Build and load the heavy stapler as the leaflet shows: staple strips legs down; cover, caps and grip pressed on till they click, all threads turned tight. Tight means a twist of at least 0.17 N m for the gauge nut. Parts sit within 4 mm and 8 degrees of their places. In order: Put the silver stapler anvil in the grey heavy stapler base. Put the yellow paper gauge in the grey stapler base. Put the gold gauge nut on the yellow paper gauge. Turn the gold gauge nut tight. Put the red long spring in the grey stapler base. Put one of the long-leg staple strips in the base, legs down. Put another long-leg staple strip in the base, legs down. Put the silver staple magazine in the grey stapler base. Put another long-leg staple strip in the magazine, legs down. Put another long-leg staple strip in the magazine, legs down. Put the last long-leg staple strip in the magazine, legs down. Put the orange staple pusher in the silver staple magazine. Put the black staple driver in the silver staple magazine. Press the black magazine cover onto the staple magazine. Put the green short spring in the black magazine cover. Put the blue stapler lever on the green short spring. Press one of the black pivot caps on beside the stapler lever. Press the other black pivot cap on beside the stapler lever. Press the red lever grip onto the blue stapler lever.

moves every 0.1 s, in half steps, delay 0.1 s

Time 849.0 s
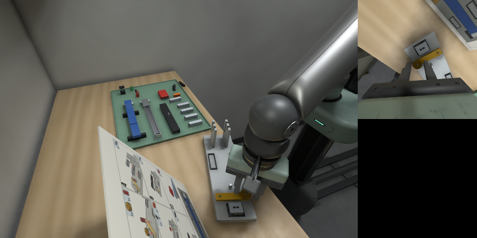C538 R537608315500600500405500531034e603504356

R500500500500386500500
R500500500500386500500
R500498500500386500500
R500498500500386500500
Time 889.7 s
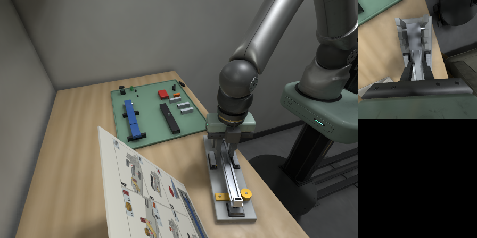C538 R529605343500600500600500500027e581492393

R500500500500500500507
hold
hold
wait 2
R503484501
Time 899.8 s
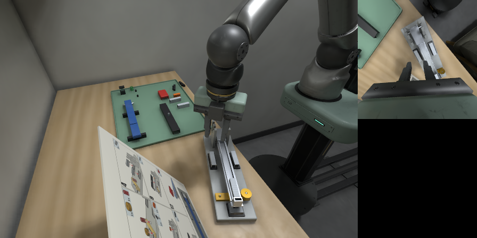C538 R520589347499600500592500460031e585489394

R468500615502532499500
R470500614500532500500
R471500615500534500500
R470500614500534500500
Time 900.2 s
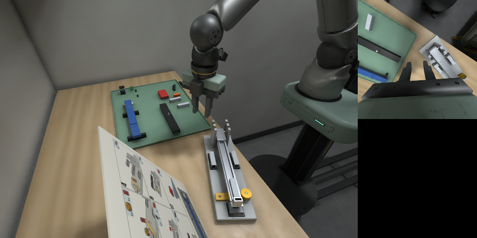C538 R514589373500600500579500438031e586485404

R470500614500534500500
R469500616502534499500
R470502614502532499500
R472520608500532500500
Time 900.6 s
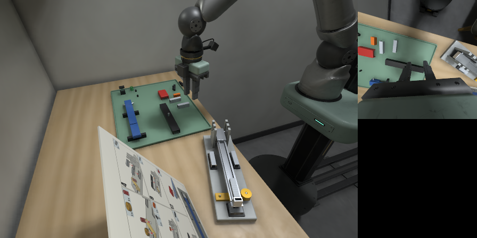C538 R507589398500600500560500420031e585484412

R475540597500534500500
R480562571500532500500
R489576541501526502500
R495566516501518502500
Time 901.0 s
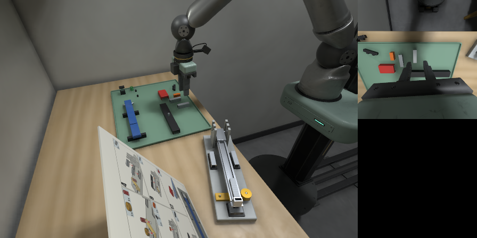C538 R502599417500600500539500408031e578489418

R498542505500510500500
R500518500500504500500
R500506500
hold
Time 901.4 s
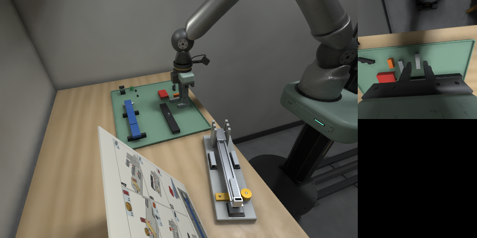C538 R502607418500600500532500405031e574493418

hold
R499514498
R501526497500498500500
R499526498
R500518500
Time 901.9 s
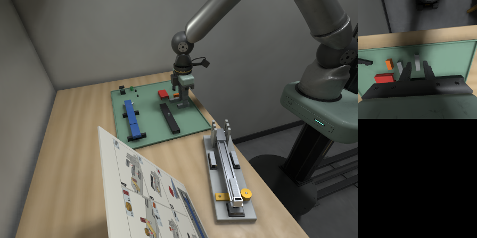C538 R502610418500600500533500406031e572494418

R500512500
hold
hold
R501498502500500500478
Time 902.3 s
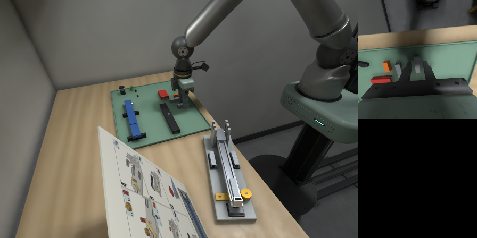C538 R502613418500600500533500406031e571495418

hold
R500500500
hold
hold
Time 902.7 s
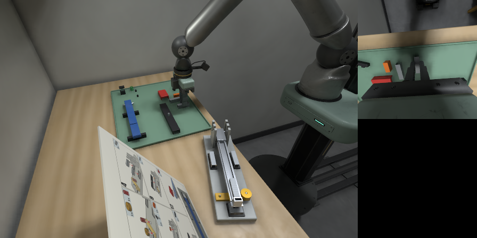C538 R502613418500600500533500406012e571495418

hold
R500488500
R500474500500498500500
R501448497500490500500
R502424492500480500500
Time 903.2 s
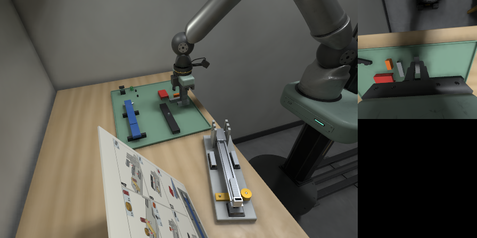C538 R502609418500600500535500406012e572494418

R506404478500470500500
R513402458500464500500
R522430425500464500500
R530464400500464500500
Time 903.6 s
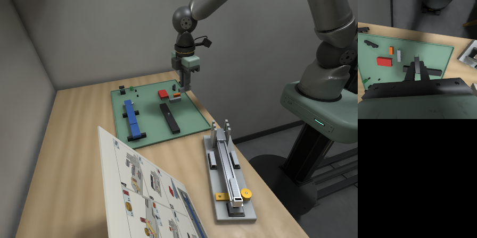C538 R504589411499600500555500417012e582486418

R533490387502462499500
R533498384500464500500
R535500383499464498500
R535500383499464498500
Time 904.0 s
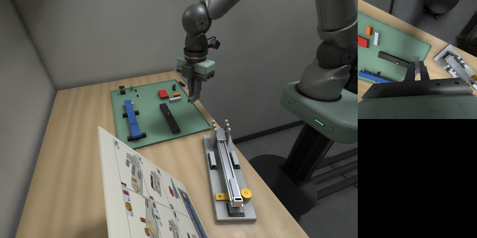C538 R512586386500600500576500435012e587483411

R533502384500462500500
R533500384500462500500
R533500384500464500500
R533502384500464500500
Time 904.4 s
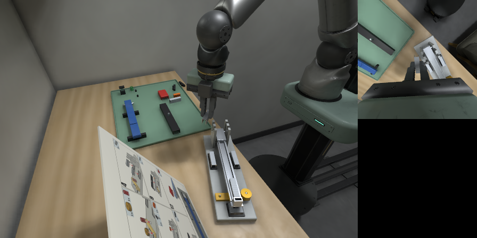C538 R519586360500600500592500460012e587484403

R535502383498464501500
R533506389498464501500
R530522403499466498500
R523540423500472500500
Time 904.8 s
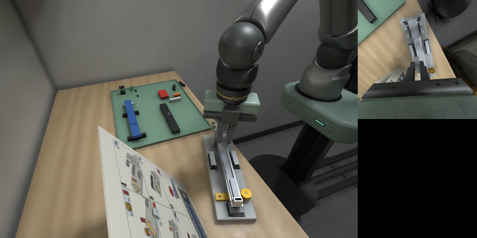C538 R526587335500600500599500487012e586488393

R513544454500480500500
R505536481498488501500
R501520497
hold
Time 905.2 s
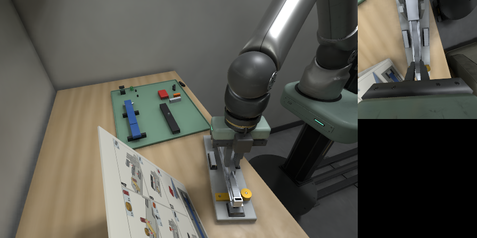C538 R529596327500600500600500500012e582494386

hold
hold
R499502503
R499506503
R499510503
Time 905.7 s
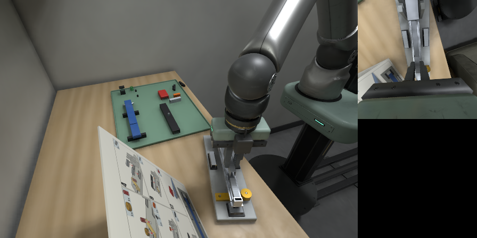C538 R529596327500600500600500500012e582494387

R498510501
R498510501
R500510500
R500512500
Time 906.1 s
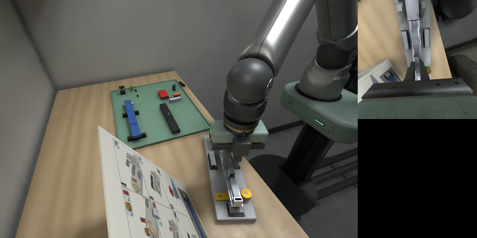C538 R529599327500600500600500500012e581495386

R500512500
R500512500
R501510497
R501508497
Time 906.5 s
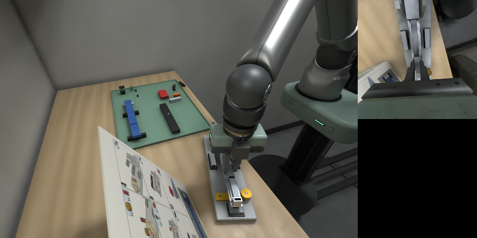C538 R529601327500600500600500500012e580496386

hold
hold
hold
R500500500500500500508
hold
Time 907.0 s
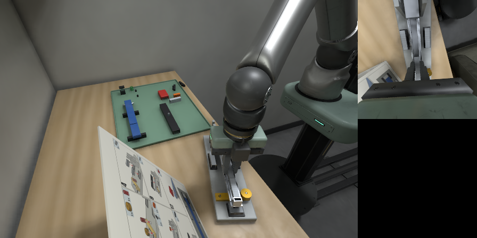C538 R529602327500600500600500500012e580496385

hold
hold
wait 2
R500488500
R498472501
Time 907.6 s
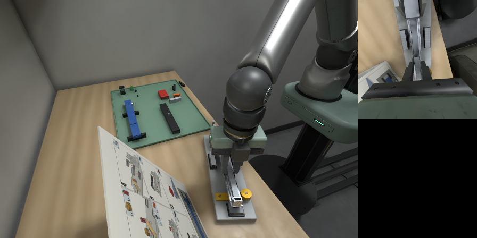C538 R529602327500600500600500500020e580496385

R497448511500508500500
R492434526500520500503
R479442560500526500500
R466464590502530499500
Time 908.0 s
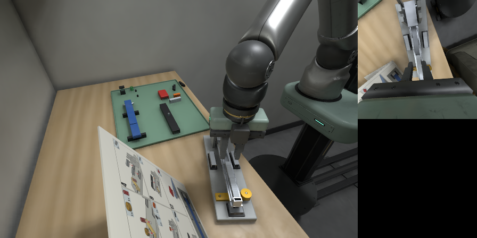C538 R527590331499600500600501490023e583492388

R463482609502532499500
R462494611500532500500
R461500614500532500500
R460502612500532500500
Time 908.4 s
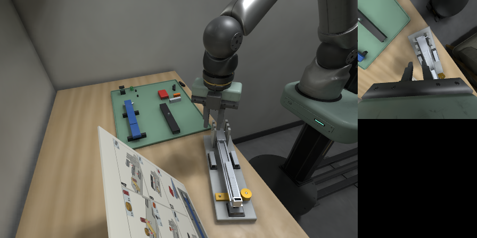C538 R519587355500600500594500466023e586486399

R462500611500532500500
R461500614500532500500
R460500612500532500500
R462500611502532499500
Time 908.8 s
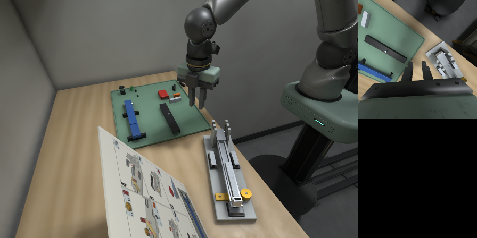C538 R511587380500600500583500444023e585485408

R462500611502532499500
R460500612500532500500
R460500612500532500500
R461504610500532500500
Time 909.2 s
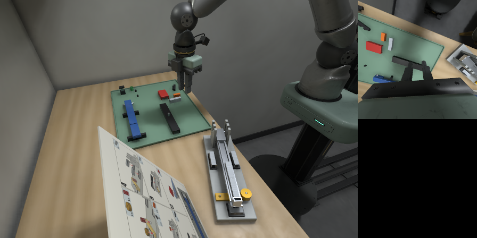C538 R502587405500600500567500426023e582486415

R464526603500532500500
R469550591500532500500
R478572563501530502500
R488582535501526502500
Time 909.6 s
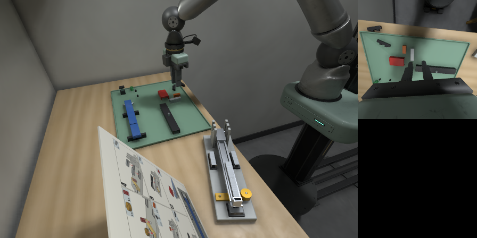C538 R494597427500600500544500410023e573493424

R495566512500516500500
R499544503500510500500
R500520500
R500506500
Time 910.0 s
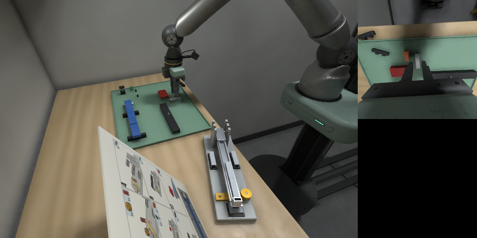C538 R494607429500600500536500407023e569497424

hold
hold
hold
R499514498
R499526498
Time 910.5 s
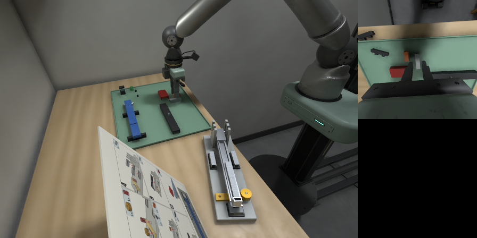C538 R494607429500600500536500407023e568498424

R501526497
R502520499
hold
hold
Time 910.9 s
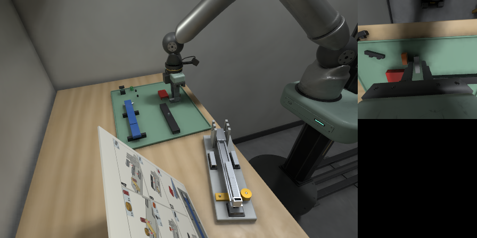C538 R494613429500600500536500407023e566500424

R498500501500500500486
hold
R500500500
hold
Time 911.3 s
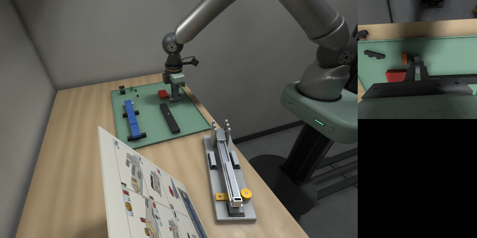C538 R494613429500600500536500407012e566500424

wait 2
R500488500
R500472500500498500500
R502446499500488500500
R503424494500480500500
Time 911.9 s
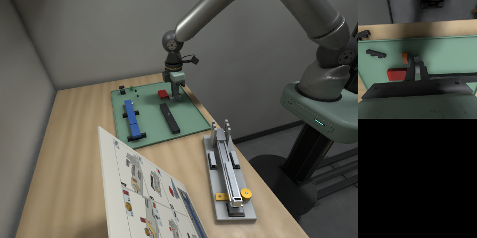C538 R494610429500600500537500407012e567499424

R509404476500472500500
R516402456500466500500
R529430426500464500500
R539466402500464500500
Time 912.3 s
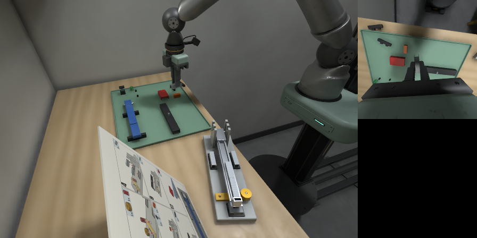C538 R496590424500600500555500416012e576490423

R543488390502464499500
R544498387502464499500
R544502387500466500500
R544500387499466498500
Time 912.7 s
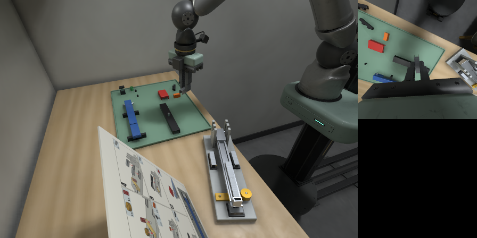C538 R505586401500600501576501435012e583485416

R546500386499464498500
R543500386500464500500
R544500387500466500500
R544500387500466500500
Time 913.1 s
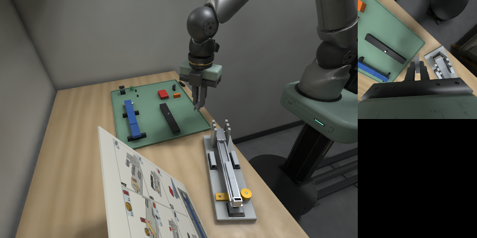C538 R515586375500600501590500457012e587484408

R544502387497464499500
R543506390497464499500
R538524405500468500500
R530540423500472500500
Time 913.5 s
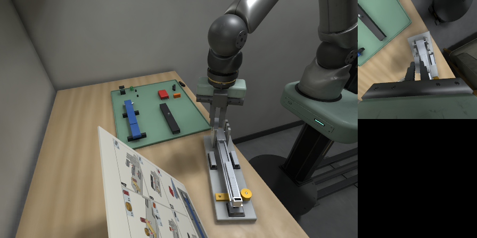C538 R524587351500600500599500483012e587485400

R518542455500480500500
R508536482500490500500
R502520496500496500500
R500506500
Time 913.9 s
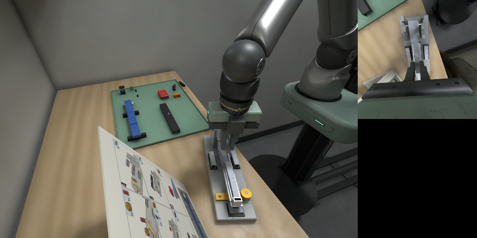C538 R529596339500600501600500499012e584490393

hold
hold
R498502501498500501500
R499506503
R499510503
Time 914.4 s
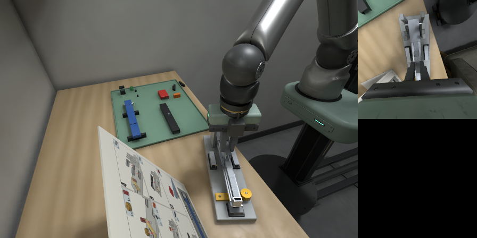C538 R529596340500600500600500499012e584490394

R498510501
R498508501
R500508500
R500510500
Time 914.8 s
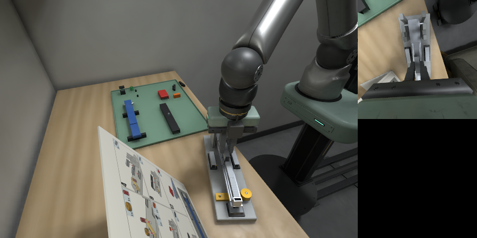C538 R529598340500600500600500499012e583490393

R500510500
R500508500
R500508500
R502512499
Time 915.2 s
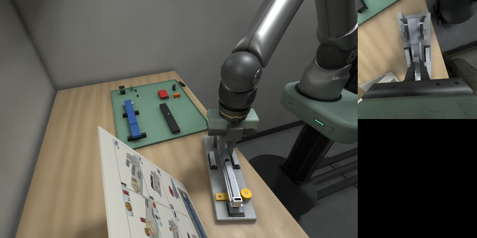C538 R529600340500600500600500499012e582491393

R500500500
R501502502
hold
hold
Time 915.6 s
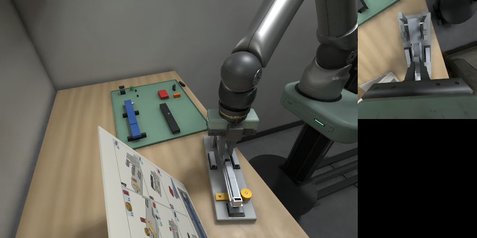C538 R528600340500600500600500499012e582491393

R500502500
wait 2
R501500502
R501498502
R500498500
R500498496
R500500496
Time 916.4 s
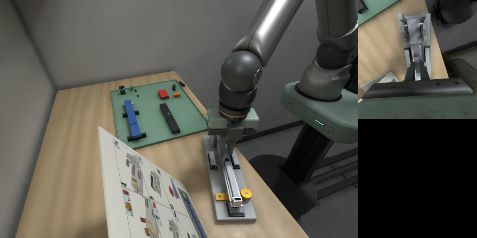C538 R529600340500600500600500499012e582491393

R499504498
R500508500
R500510500
R500508500
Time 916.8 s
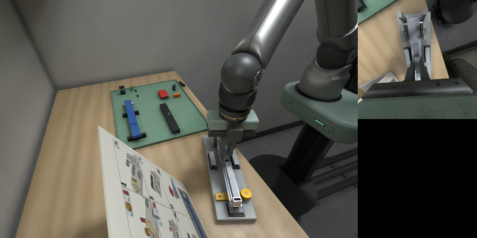C538 R529601340500600500600500499012e582491393

R501508497
R501506497
hold
hold
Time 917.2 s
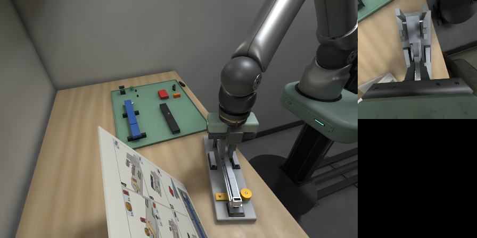C538 R529602339500600500600500499012e582492392

R500502500502500499510
R500502500502500499508
hold
hold
hold
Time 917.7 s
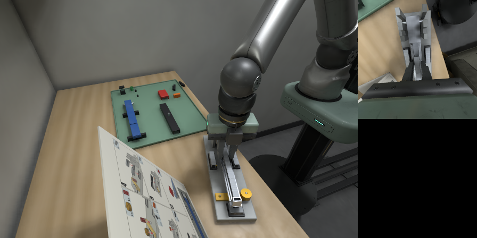C538 R529602339500600501600500499020e581492392

hold
R500494500
R498486501500502500500
R498466505500508500500
R494448517500516500511
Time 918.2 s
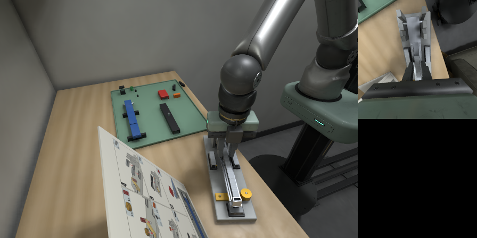C538 R529600340500600501600500498020e582492392

R484444548498524501500
R472454580500530500500
R465474600500534500500
R462494607500534500500
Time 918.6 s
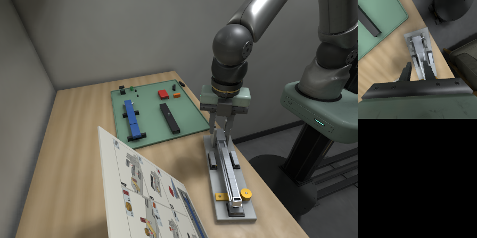C538 R524589352500600500598500478031e586486398

R462500611500534500500
R464500610500532500500
R463500609500532500500
R462500611502534499500
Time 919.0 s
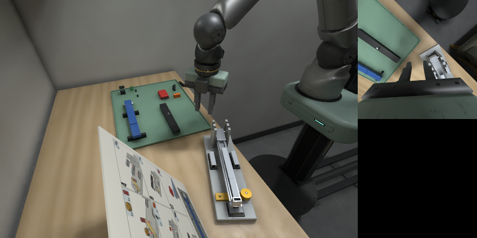C538 R516589376500600500589500454031e587484407

R461500610500534500500
R461500610500534500500
R462500611500534500500
R463500609500532500500
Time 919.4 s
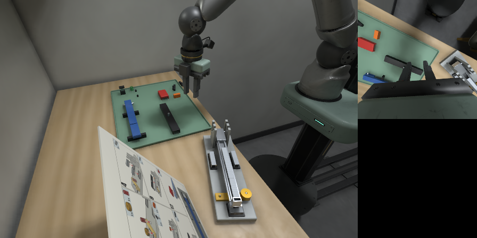C538 R508589401500600500574500433031e585484415

R464500610500532500500
R463504609500534500500
R464522603501534502500
R467544592503534501500
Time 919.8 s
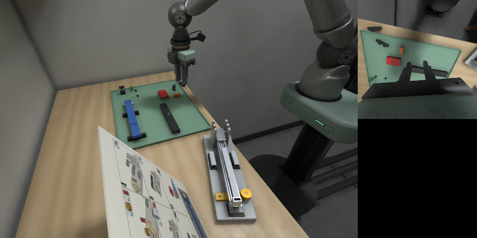C538 R499590425500600500554500416031e580487423

R477564564500530500500
R489574536500526500500
R495562516500518500500
R498540505501510502500
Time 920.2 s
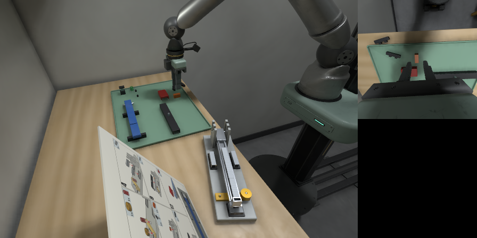C538 R495604438501600500535500406031e571495427

R500520500
hold
R500500500500500500500
hold
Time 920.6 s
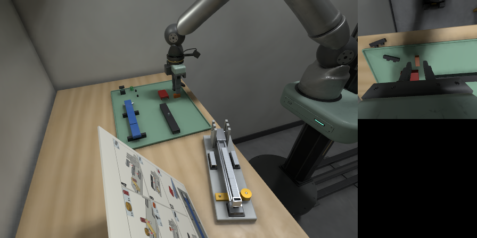C538 R495608438500600500532500405031e569497427

hold
hold
R499512498500502500500
R499526498
R500526500500502500500
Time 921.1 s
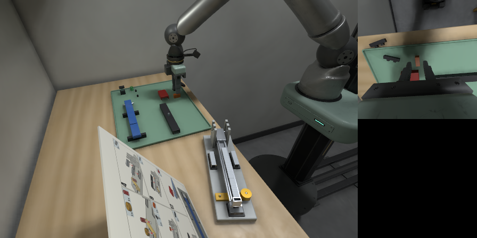C538 R495609438500600500531500405031e568499427

R502518499
R500510500
R500504500
hold
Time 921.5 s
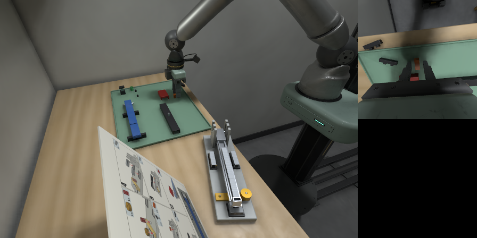C538 R495613438500600500531500405031e567500427

R500500500500500500476
R500500500
hold
hold
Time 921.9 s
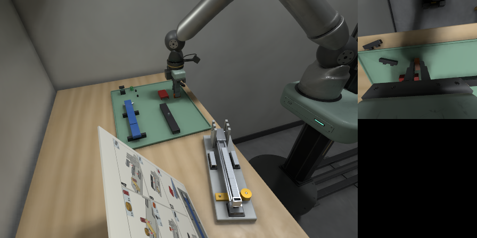C538 R495613438500600500531500405012e567500427

hold
R500500500500500500495
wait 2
R500488500
R500472500500498500500
R501448497500490500500
